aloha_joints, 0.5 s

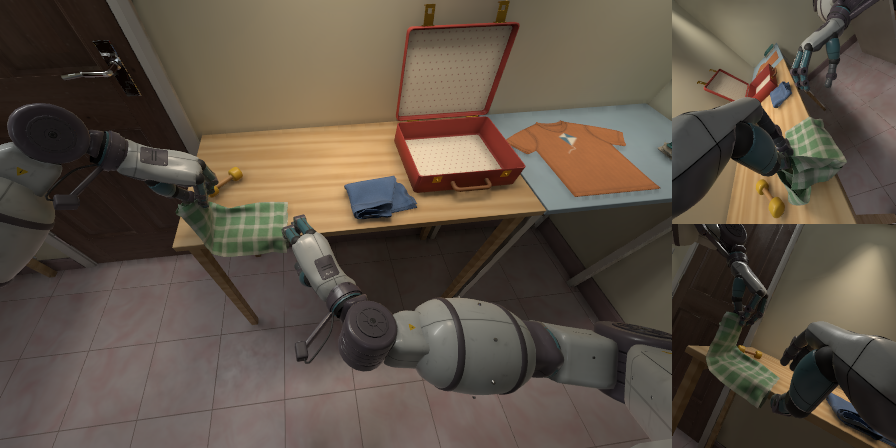R joints 51 41 -75 135 -42 -62 85, 529 48 72, 62 35 -70, 70 15 70, 55, tips 21 20 153, 30 96 154, 6 96 154. L joints 55 54 -23 115 -94 73 130, 641 245 140, 23 -4 -97, -13 99 -7, 0, tips 19 -47 154, 30 -61 154, 3 -61 154. Torso joints 435. Base. Head -6 54. Camera 210 -8 599, 59 -6 -81, -10 -99 0
[0.962, 0.948, -0.405, 2.003, -1.640, 1.277, 2.269, 0.00, 0.019, -0.047, 0.154, 0.030, -0.061, 0.154, 0.003, -0.061, 0.154, 0.895, 0.720, -1.305, 2.351, -0.740, -1.077, 1.481, 0.47, 0.021, 0.020, 0.153, 0.030, 0.096, 0.154, 0.006, 0.096, 0.154, 0.435, 0.000, 0.000, 0.000, -0.104, 0.942]

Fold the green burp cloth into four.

[0.977, 0.939, -0.422, 2.011, -1.665, 1.286, 2.287, 0.00, 0.026, -0.085, 0.137, 0.028, -0.037, 0.143, 0.007, -0.049, 0.148, 0.895, 0.721, -1.305, 2.351, -0.740, -1.076, 1.482, 0.46, 0.021, 0.020, 0.153, 0.030, 0.095, 0.154, 0.006, 0.097, 0.154, 0.435, 0.000, 0.000, 0.000, -0.105, 0.942]
